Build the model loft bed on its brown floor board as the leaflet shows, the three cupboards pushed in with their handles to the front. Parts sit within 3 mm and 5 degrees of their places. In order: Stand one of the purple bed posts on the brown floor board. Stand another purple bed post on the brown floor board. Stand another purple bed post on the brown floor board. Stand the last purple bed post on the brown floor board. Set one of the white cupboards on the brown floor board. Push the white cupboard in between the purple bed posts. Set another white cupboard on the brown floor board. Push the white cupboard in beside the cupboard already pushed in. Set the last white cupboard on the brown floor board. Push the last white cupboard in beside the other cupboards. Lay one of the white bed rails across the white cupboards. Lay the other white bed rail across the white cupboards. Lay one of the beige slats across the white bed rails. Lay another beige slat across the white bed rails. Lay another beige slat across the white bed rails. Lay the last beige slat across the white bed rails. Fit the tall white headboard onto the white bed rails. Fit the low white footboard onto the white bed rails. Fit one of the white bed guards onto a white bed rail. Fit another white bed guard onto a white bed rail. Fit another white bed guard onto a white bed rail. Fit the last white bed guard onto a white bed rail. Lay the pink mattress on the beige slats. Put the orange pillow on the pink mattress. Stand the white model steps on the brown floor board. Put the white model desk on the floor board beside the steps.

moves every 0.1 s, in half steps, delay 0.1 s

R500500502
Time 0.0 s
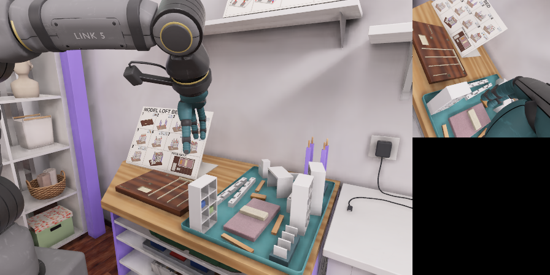C515 R493530369500600500518500598081t513490603i518589604m503590605e414490349

B503497496
B510491487
B519481475
B527471463
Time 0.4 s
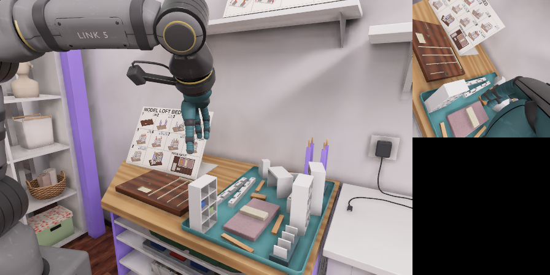C515 R498529368500600500522500598081t513490603i518589604m503590605e419490352

B534463452
B540458444
B543454440
B544452439
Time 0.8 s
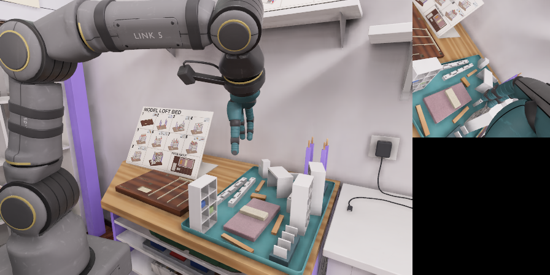C515 R522530365500600500536500593081t513490603i518589604m503590605e441490360

B543454440
B540458445
B534464452
B527471462
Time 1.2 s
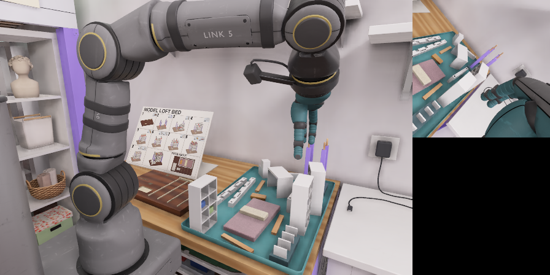C515 R547530357500600500551500586081t513490603i518589604m503590605e466490366

B519481474
B509491488
hold
hold
